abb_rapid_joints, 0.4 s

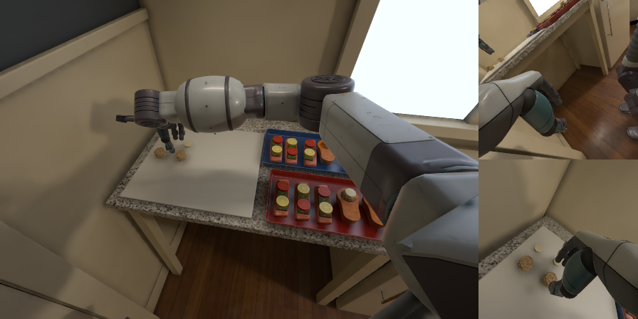R joints 85 28 -89 92 40 -89 96, 771 -68 1002, 0 -1 -100, 86 -50 1, 50, tips 21 23 153, 30 93 155, 6 93 154. L joints -29 29 8 130 61 -65 -56, 271 244 787, 5 -6 -100, -49 87 -8, 35, tips 22 -30 153, 30 -85 155, 6 -86 154. Torso joints 560. Base. Head -25 46. Camera 112 -34 1542, 63 -29 -72, -42 -91 0
T_ROB_R: MoveAbsJ [84.9,28.3,-88.7,92.2,40.2,-89.1,96.2], vmax, fine, tool0;
T_ROB_R: g_MoveTo 50.0;
T_ROB_R: Set_thumb [21.2,22.6,153.2];
T_ROB_R: Set_index [29.9,93.1,154.6];
T_ROB_R: Set_middle [6.2,92.9,154.1];
T_ROB_L: MoveAbsJ [-28.6,28.6,8.3,129.7,60.5,-64.7,-55.6], vmax, fine, tool0;
T_ROB_L: g_MoveTo 34.9;
T_ROB_L: Set_thumb [21.8,-30.2,153.1];
T_ROB_L: Set_index [29.8,-85.3,155.0];
T_ROB_L: Set_middle [6.0,-85.7,154.4];
Set_torso [560.3];
Set_base [0.0,0.0,0.0];
Set_head [-24.9,46.0];

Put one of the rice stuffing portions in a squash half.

T_ROB_R: MoveAbsJ [82.8,27.7,-89.3,90.6,38.2,-87.3,96.8], vmax, fine, tool0;
T_ROB_R: g_MoveTo 50.4;
T_ROB_R: Set_thumb [20.9,22.2,153.4];
T_ROB_R: Set_index [29.9,92.7,154.6];
T_ROB_R: Set_middle [6.1,92.8,154.2];
T_ROB_L: g_MoveTo 34.7;
T_ROB_L: Set_thumb [21.7,-30.4,153.1];
T_ROB_L: Set_index [30.6,-86.0,154.2];
T_ROB_L: Set_middle [6.0,-85.5,154.3];
Set_head [-24.8,46.0];
